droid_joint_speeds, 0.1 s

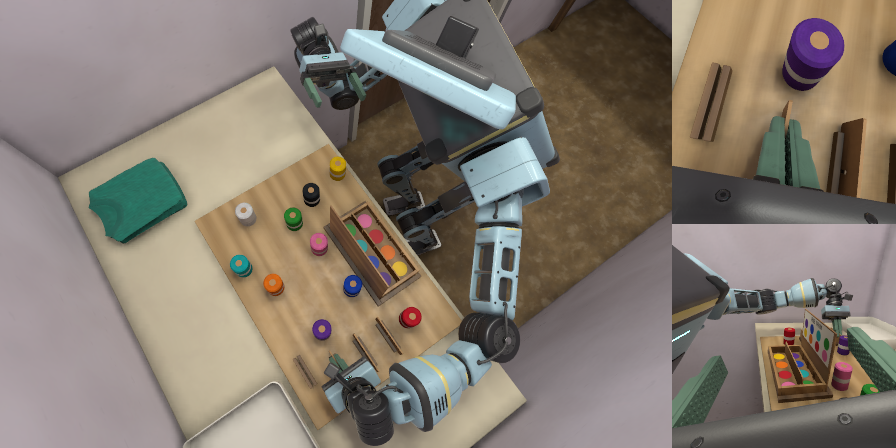R joints 67 7 -1 133 -78 85 -32, 371 -61 243, -12 99 2, 95 11 28, 110. L joints 93 68 -38 68 -75 97 -74, 546 509 58, 17 -55 -82, -95 -30 0, 2. Torso joints 278. Base. Camera 563 514 1051, -11 -32 -94, -96 28 1

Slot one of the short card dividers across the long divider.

[0.00, 0.00, 0.00, 0.00, 0.00, 0.00, 0.00, 0.00, 0.39, -0.05, 0.03, -0.06, -0.07, 0.34, 0.19, 1.00, 0.000, 0.000, 0.000, 0.00]
